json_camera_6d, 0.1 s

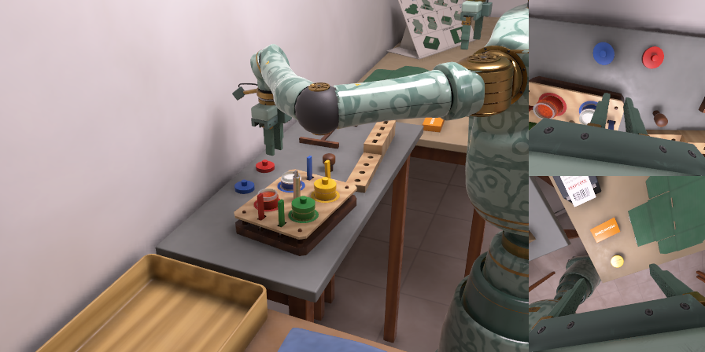R 626 -412 1713, 6 88 48, 57 -42 71, 110. L 24 -70 1382, 5 88 48, 57 -42 71, 25. Base. Camera 705, -5 -88 -47
{"right": {"position": [0.626, -0.412, 1.713], "rotation": [-0.821, -0.230, 0.522, 0.568, -0.422, 0.707], "gripper": 0.110}, "left": {"position": [0.024, -0.070, 1.382], "rotation": [-0.820, -0.234, 0.523, 0.570, -0.418, 0.707], "gripper": 0.025}, "base": [0.000, 0.000, 0.000]}

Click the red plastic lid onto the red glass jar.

{"right": {"position": [0.626, -0.412, 1.713], "rotation": [-0.821, -0.230, 0.523, 0.568, -0.421, 0.708], "gripper": 0.110}, "left": {"position": [0.012, -0.077, 1.433], "rotation": [-0.821, -0.249, 0.514, 0.570, -0.417, 0.708], "gripper": 0.025}, "base": [0.000, 0.000, 0.000]}
